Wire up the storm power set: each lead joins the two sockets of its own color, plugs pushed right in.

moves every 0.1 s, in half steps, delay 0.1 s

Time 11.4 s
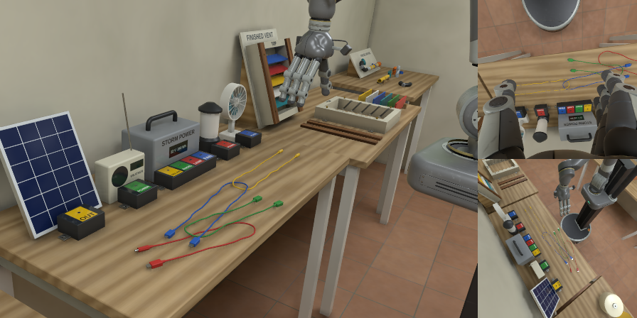C522 R557573578500600500435500424153t500408676i530590678m500590678r470590678e637468532

hold
B505500504
B518500515
B534501529
R492504503 B545502538
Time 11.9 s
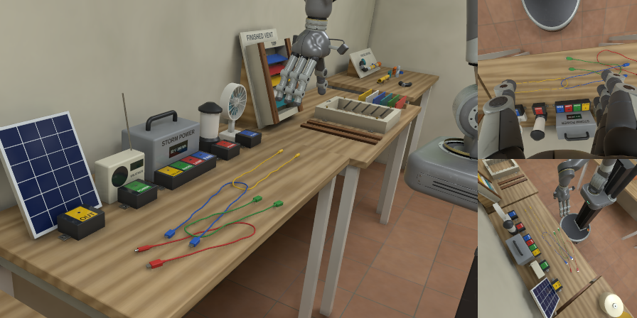C522 R549572578500600500438500421153t500408676i530590678m500590678r470590678e630468536

B549502540
B545501536
B534501528
B517500515
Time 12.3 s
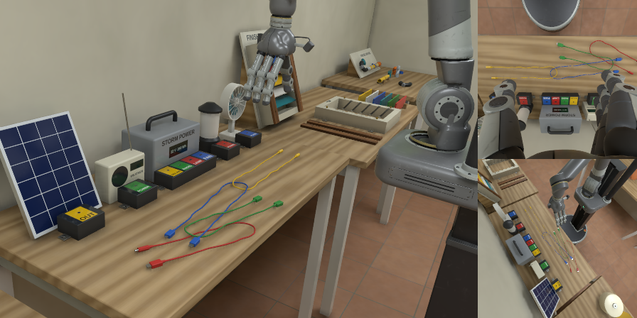C522 R526573577500600500447500415153t500408676i530590678m500590678r470590678e612468543

hold
R508496498
hold
hold
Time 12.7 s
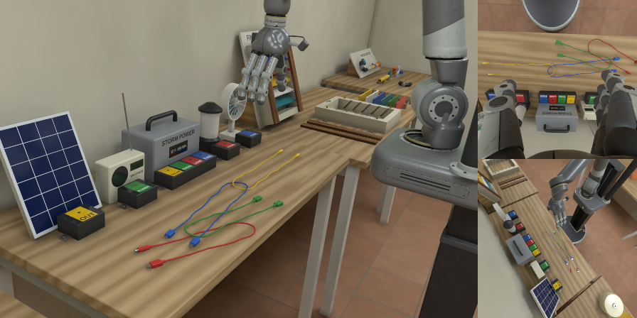C522 R526572576500600500448500415153t500408676i530590678m500590678r470590678e612468543

hold
hold
hold
hold
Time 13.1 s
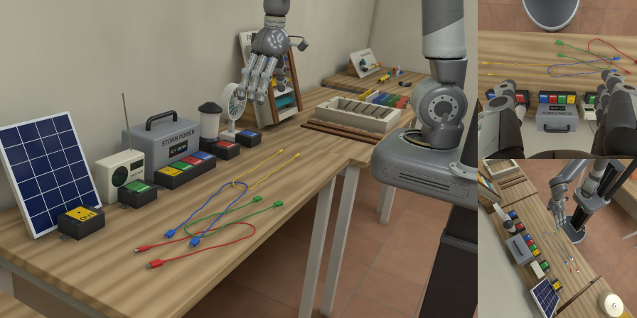C522 R526573576500600500448500415153t500408676i530590678m500590678r470590678e612468543

R500502500
R500512500e500514500
R500530500e500530500
R500542500e500540500
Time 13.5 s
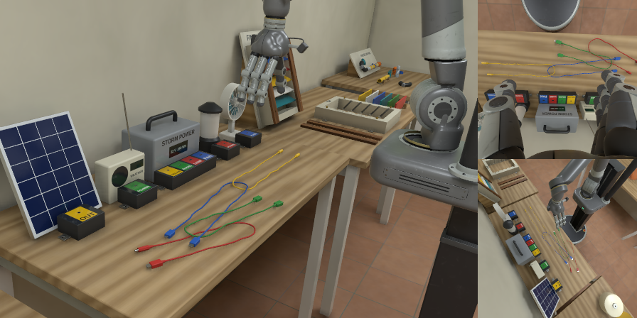C522 R526575576500600500448500415153t500408676i530590678m500590678r470590678e612469543

R500542500e500542500
R500532500e502538499
R500516500e502522499
R500504500
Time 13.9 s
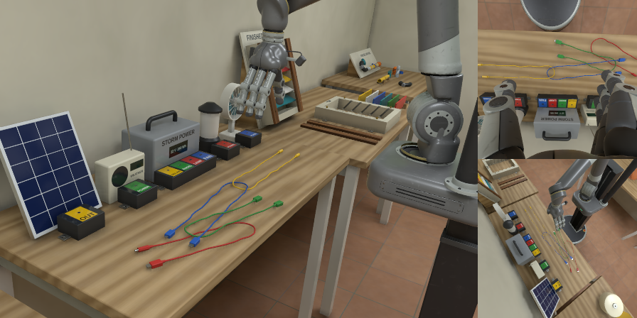C522 R526583576500600500448500415153t500408676i530590678m500590678r470590678e612478543

hold
hold
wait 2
Ri500504499r500504499
Ri500514494r500514494
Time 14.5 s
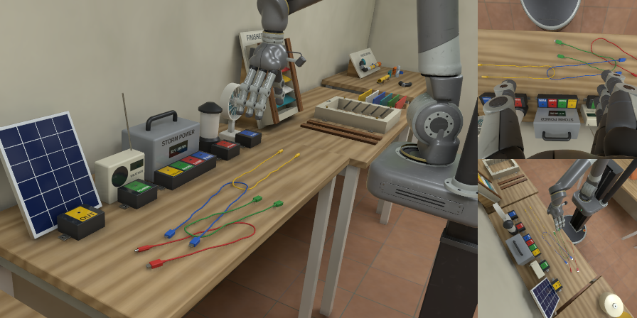C522 R526583576500600500448500415153t500408676i530591678m500590678r470591678e612478543

Ri500522488r500522488
Ri500522487r500522487
Ri500517489r500517489
Ri500514489r500514489
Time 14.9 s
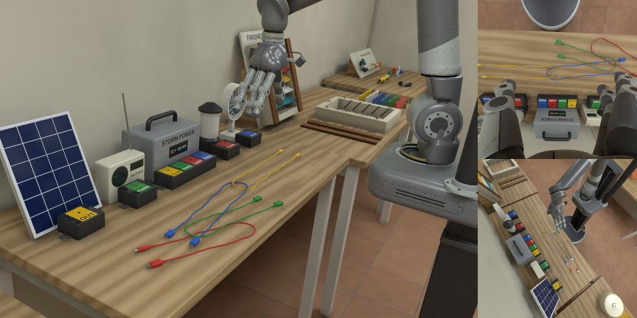C522 R526583576500600500448500415153t500407676i530613667m500590678r470613667e612478543

Ri500509492r500509492
hold
Rt500502500i500505495m500499500r500505495
R494500492t500510500m500490500
R486502482t500512500m500488500
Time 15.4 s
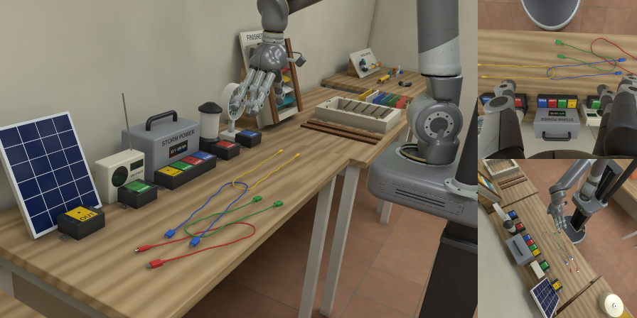C522 R526583576500600500448500415153t500408676i530619662m500589678r470619662e611478543

R476504472t500511500m500489500
R470506466500498500500t500509499m500490499
R468510461500492500500t500508499m500489499
R463514456501488502500t500507499m500489499
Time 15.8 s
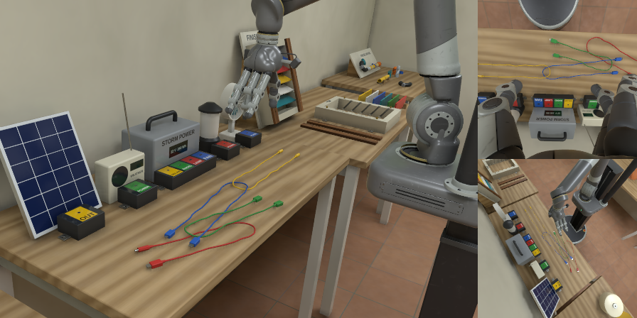C522 R521584571500600500448500414132t500421676i530619662m500576679r470619662e609479543

R460518451499482503500t500506500m500488500
R458520447498476501500t500507500m500487500
R458522450499470503500t500508500m500487500
R459526454499468503500t500509500m500488500
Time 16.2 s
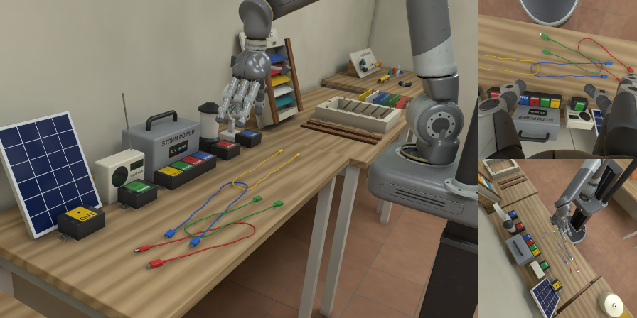C522 R511588558500600500463500407107t500429676i530619662m500559678r470619662e600481542

R462524454499466503500t500509500m500487498
R463522456499464503500t500509500m500488493
R464522458499464503500t500509500m500488488
R467522459499464503500t500510500m500487485
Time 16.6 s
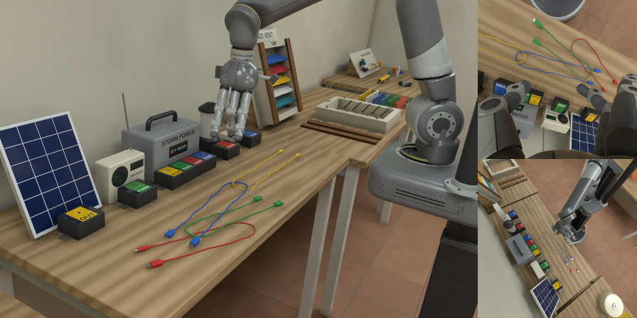C522 R503594549499600499489499401082t500438676i530619662m500543674r470619662e592484541

R468520461497464504500t500510500m500489489
R468520461497464504500t500510499m500489494
R469520462498464501500t500511492m500491498
R469520462498462501500t500512487m500494499
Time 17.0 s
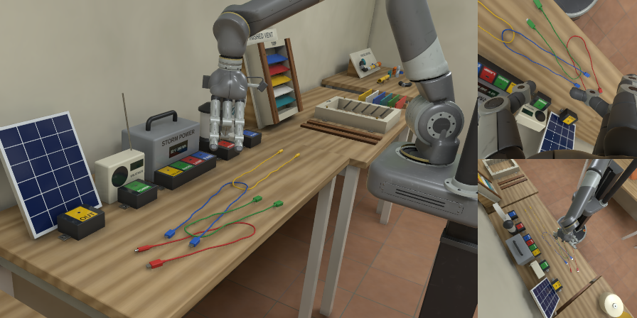C522 R496598541497600498514498401060t500448676i530619662m500531661r470619662e587487541

R467520463497462504500t500512484
R469520462497464504500t500512488
R468520461498464501500t500509493m500499500
R465522460498464501500t500507497
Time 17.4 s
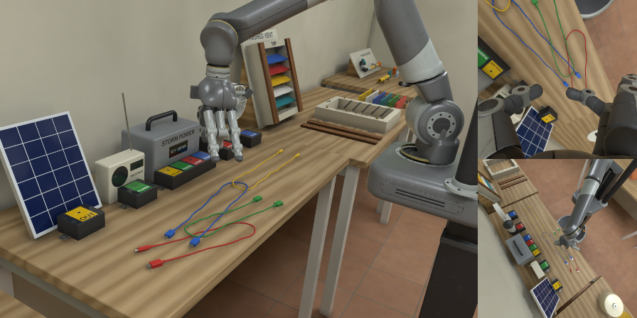C522 R488603531498600496544497410037t500465659i530619662m500525660r470619662e578492541

R465522460496464502500t500506500
R466522462496464502500t500502502m500499500
R467526459498464501500t500504501i500503497r500503497
R466532457498466501500e459534488
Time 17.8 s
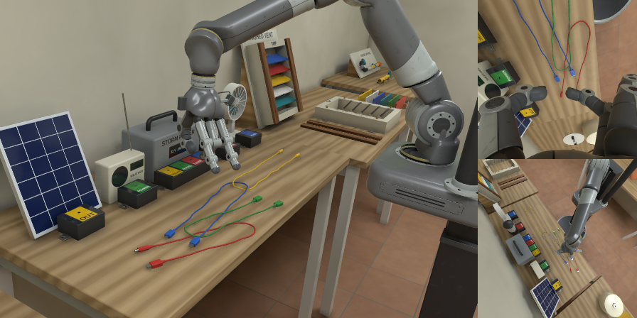C522 R481608522499600493567496426031t500471658i530619662m500524660r470619662e569499540

R465540460498468501500i500503497r500503497e459538488
R468548465498470501500i500507494r500507494e459542490
R472556469498474501500i500507494r500507494
R476560472498480501500
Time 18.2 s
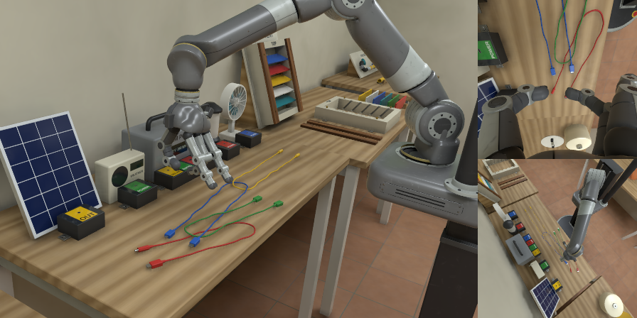C522 R473617514501600492583495445028t500473658i530620661m500524660r470620661e559509538

R482560475498486501500
R485556481499492503500
R488552486
R492546489m500501500
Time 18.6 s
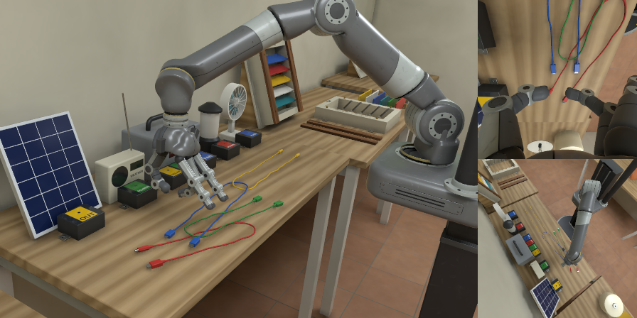C522 R469630509502600492588495453028t500473658i530624657m500524660r470624657e553517536

R493540490
R491534491
R492528493
R495524496
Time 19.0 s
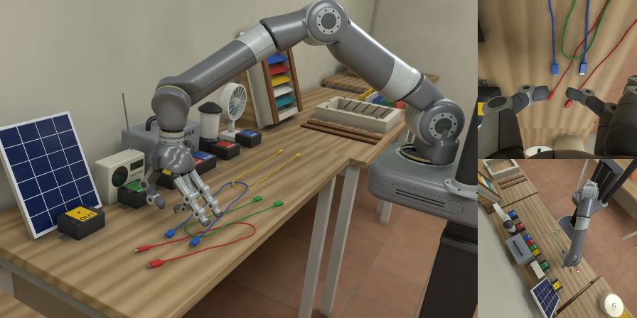C522 R467639506501600492588495453028t500473658i530625657m500525660r470625657e549522535

R498514496
hold
hold
hold
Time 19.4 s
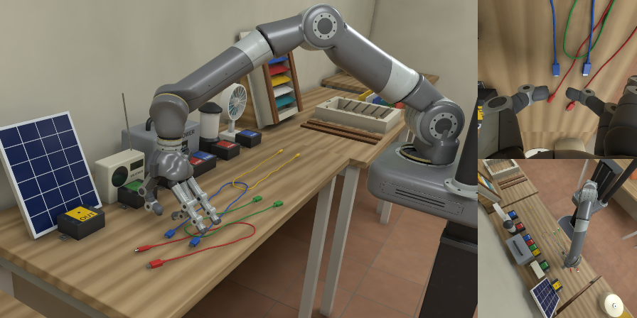C522 R467642506501600492588495453029t500473658i530625657m500525660r470625657e548523535

R505512509500494500500
R508526516500490500500
R511536521499484498500
R511536521500482500500
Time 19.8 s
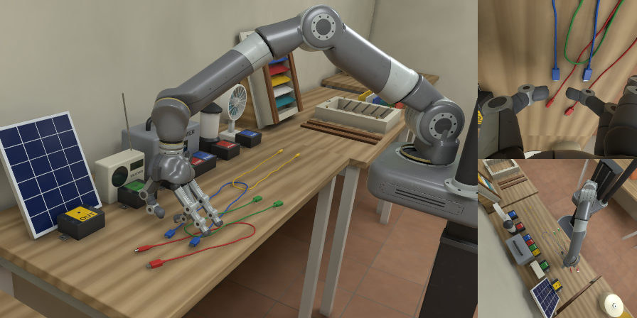C522 R468646509502600492591495460029t500473658i530625657m500525660r470625657e547525537

R510532519500486500500
R508524514500490500500
R505514509
hold
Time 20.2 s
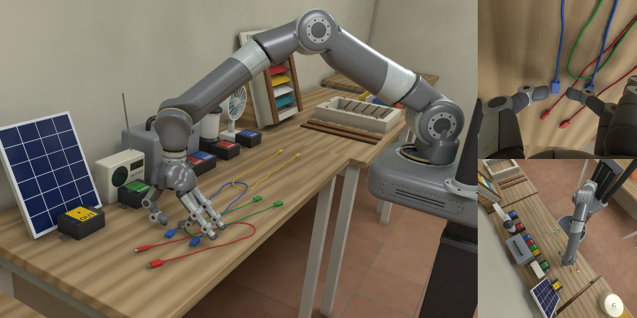C522 R470652512503600492594495467029t500473658i530625657m500525660r470625657e546527539

hold
hold
R498512501
R500526500
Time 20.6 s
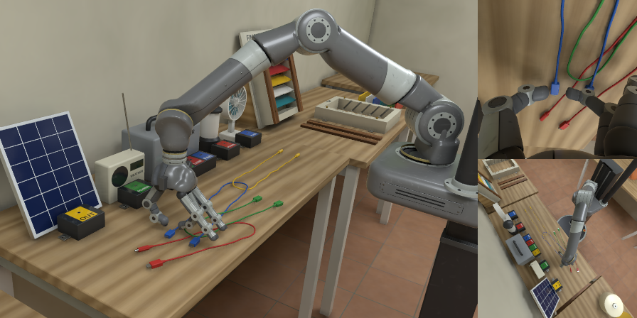C522 R470653512503600492594495467029t500473658i530625657m500525660r470625657e546527539

R500530500
R500524500
R500516500
R503512501
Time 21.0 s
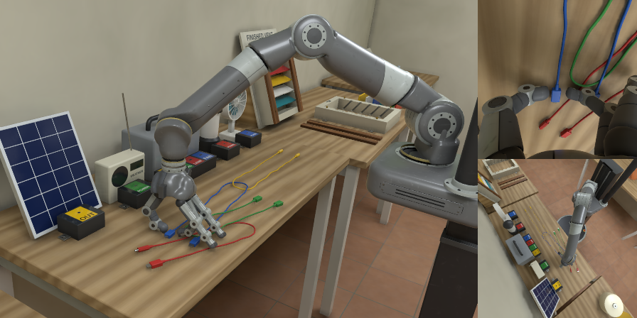C522 R470658512502600492594495467028t500474657i530625657m500525660r470625657e545530539

R503512501
R504512500499498498500t500498501
Rt500498502
Rm500499500
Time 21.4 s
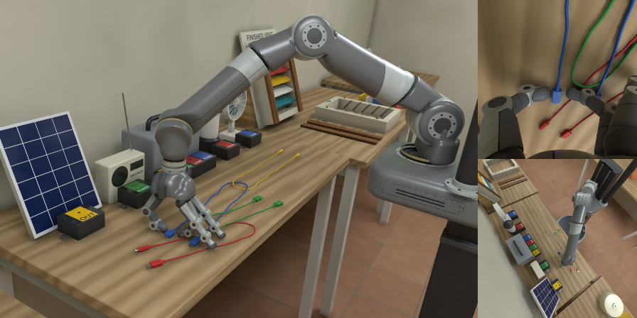C522 R470658512502600492594496467027t500474656i530625657m500525660r470625657e545530540

Rt500502502m500496500
Rt500503502
Rm500496501
Rt500503502m500496501
Rm500496500
